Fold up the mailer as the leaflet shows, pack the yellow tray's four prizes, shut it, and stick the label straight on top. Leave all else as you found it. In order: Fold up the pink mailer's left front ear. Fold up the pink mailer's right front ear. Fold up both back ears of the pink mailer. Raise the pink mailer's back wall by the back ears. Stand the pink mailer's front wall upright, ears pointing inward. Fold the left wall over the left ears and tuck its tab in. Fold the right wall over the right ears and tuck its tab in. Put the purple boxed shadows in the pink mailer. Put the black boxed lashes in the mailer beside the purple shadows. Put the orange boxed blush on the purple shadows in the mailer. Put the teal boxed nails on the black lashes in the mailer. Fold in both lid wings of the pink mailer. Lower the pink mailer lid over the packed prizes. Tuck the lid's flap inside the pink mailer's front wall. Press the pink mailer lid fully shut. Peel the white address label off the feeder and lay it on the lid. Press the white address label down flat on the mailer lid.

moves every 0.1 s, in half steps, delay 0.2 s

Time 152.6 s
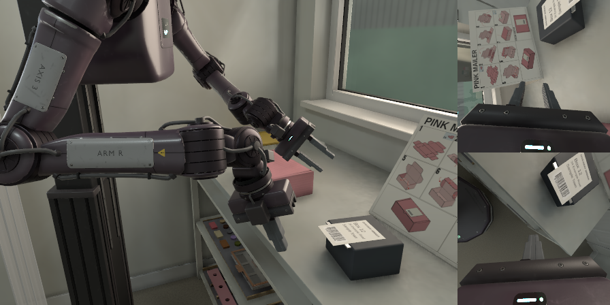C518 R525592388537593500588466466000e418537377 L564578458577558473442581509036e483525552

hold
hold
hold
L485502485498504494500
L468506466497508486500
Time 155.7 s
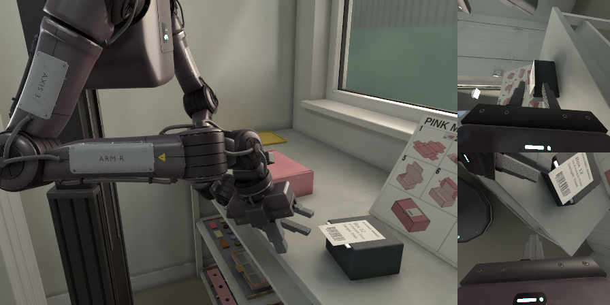C518 R525593388537593500588466466000e419540379 L544595415581511443491599506036e478545515

L527502479
L527502481
L525500485
L519500487
hold
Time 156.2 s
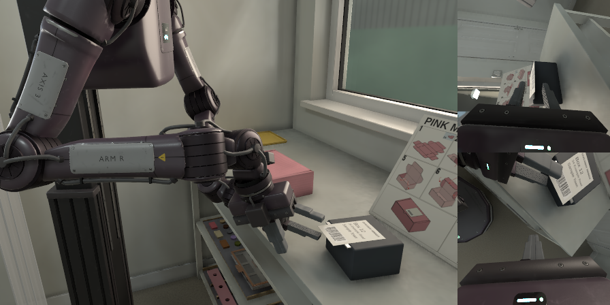C518 R525593388537593500588466466000e419540379 L550596411581511443491599506036e479544509

L502500500
hold
L498498502
L498498502500500500465
hold
hold
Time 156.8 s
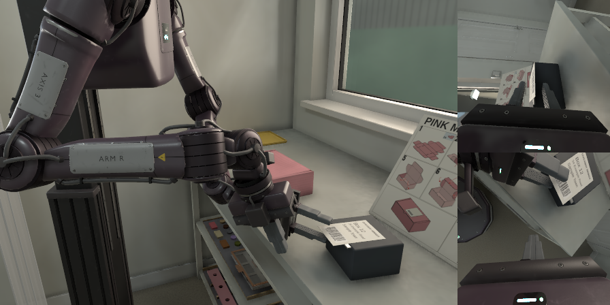C518 R525593388537593500588466466000e419540379 L553596409581511443491599506036e480544507

hold
hold
hold
hold
hold
L498502502
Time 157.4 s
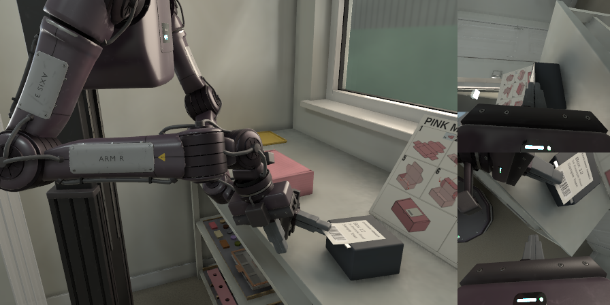C518 R525593388537593500588465466000e419540379 L553596409581510443492599506001e480544507

L498498502
L498492502
L500478502
L504466502
L506458502
L506448504
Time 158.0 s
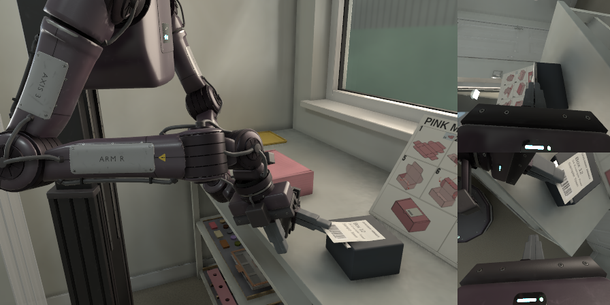C518 R525593388537593500588466466000e419540379 L553594409581511443491599506000e481544509

L487446513e518488539
L463446520
L440450535
L428454549
L431464565
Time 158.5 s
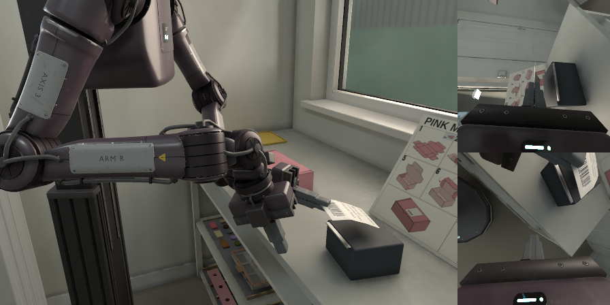C518 R525593388537593500588466466000e419540379 L551581412581511443491599507000e485541518

L446470576498500498500
L478476587e494470580
L507478594e504458584
L527478597e504450582
L534480594e502446576
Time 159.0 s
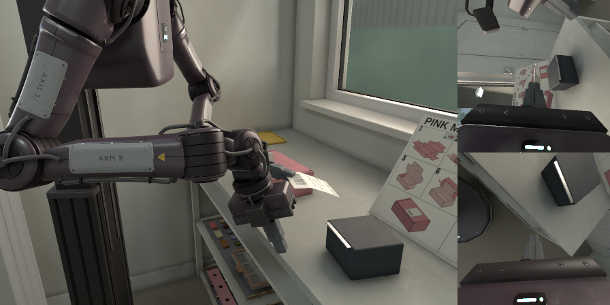C518 R524593388537593500588465466000e419540379 L536571430581511443491599506000e480537539

L532482582
L527484567
L521488553
L516490539
L507494520
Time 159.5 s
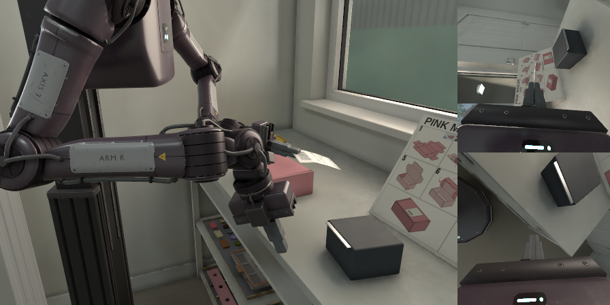C518 R525593389537593500588465466000e419540379 L544566453581510443491599506000e480524558

hold
L498500500
hold
hold
hold
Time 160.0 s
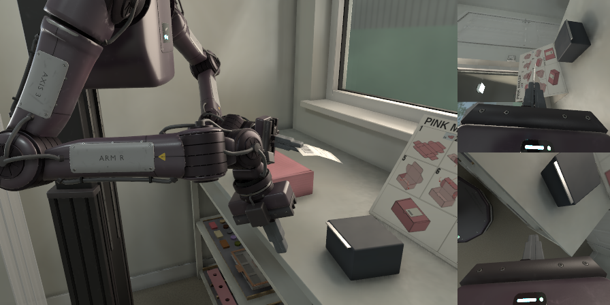C518 R525593388537593500588466466000e419540379 L547565458581510443491599506000e479520562

hold
L498500498
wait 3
B500500504
B499501516
B498503532
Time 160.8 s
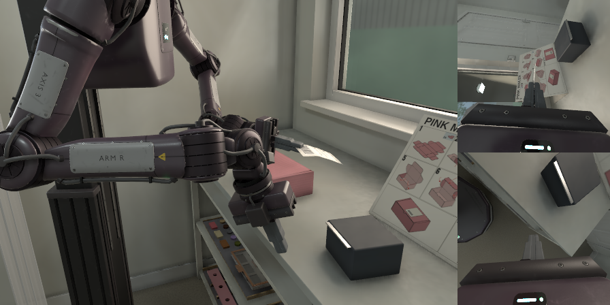C518 R525593388537593500588465466000e419540379 L547565458581510443491599506000e479521561

B496505547
B495505559
B495506566
B495506568
B495505564
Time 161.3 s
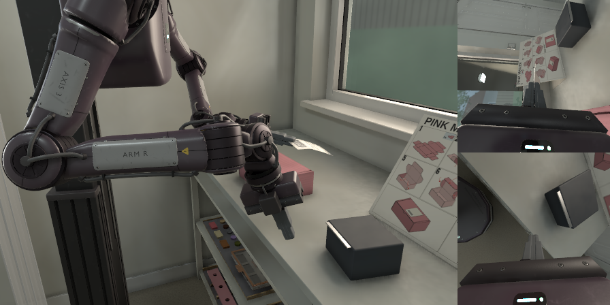C518 R531593403536593505591466479000e427540380 L544565475588510454491599505000e463521568

B496504557
B497504546
B498503531
B499501514
hold
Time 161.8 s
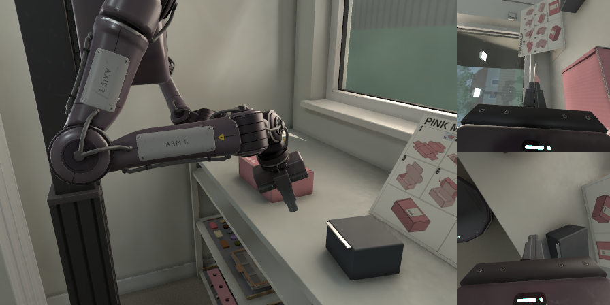C518 R537593429534593513594465500000e441540383 L533565502596510475490599502000e433521574

hold
hold
hold
hold
R500478506 L496506502500502500500
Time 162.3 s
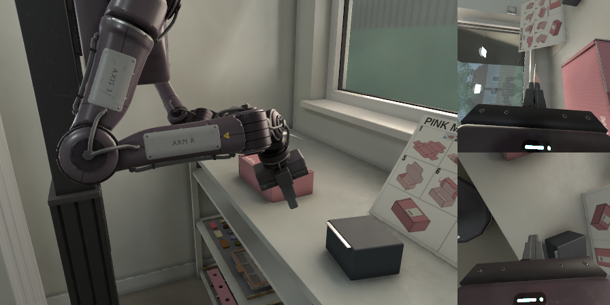C518 R538593432534593514594466502000e443540383 L532565505597510478490599502000e430521575

R503462518500498500500 L494514502500506500500
R512464549502492502500 L490524504500510500500
R520474579502488502500 L488530505500512500500
R525482597502486502500 L490534506500512500500
R527488597504484502500 L490534504500510500500
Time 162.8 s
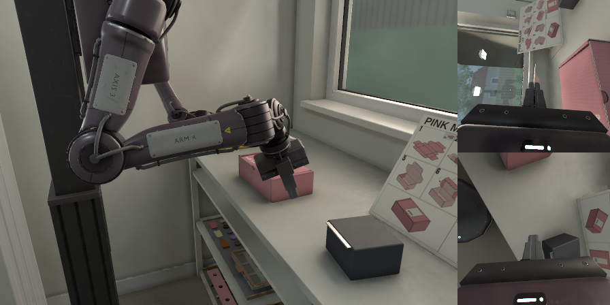C518 R539587437533593516594466504000e444545395 L531568505596510474490599503000e430520575

R525490597504484502500 L490534500500508500500
R523490597504484502500 L490536500500508500500
R523490597504486502500 L492536500500508500500
R525490597504486502500 L494536500500506500500
R525490597504486502500 L496534500
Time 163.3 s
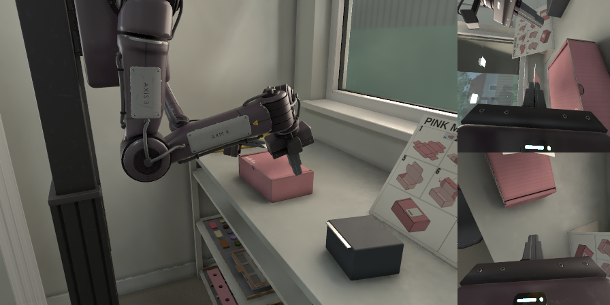C518 R546584464528593523593468517000e460550410 L528578506593510465490599503000e429521574

R524492593504486502500 L496534500
R520504577504486502500 L496530498500502500500
R515516559504490502500 L498524498
R507522530 L500516498
R502524508502498500500 L498510496
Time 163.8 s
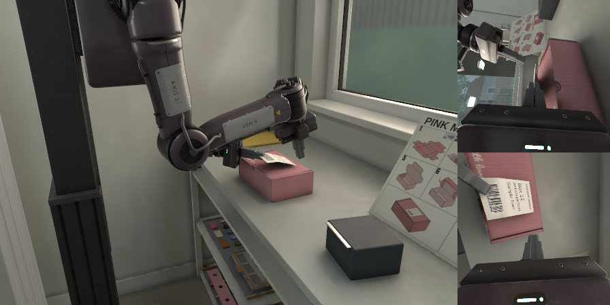C518 R553583490522593528591470529000e477549421 L527588507592510462490599503000e430525571

R498516498 L498504498e510502496
hold
L500498498
hold
hold
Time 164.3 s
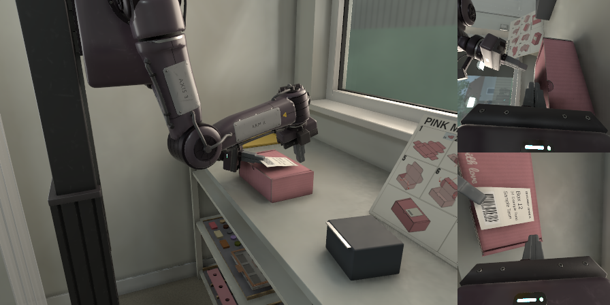C518 R554587494521593530590470531000e482548419 L527591507592510462490599503000e432526569

hold
hold
R500498496 L500498496
hold
R498498498
hold
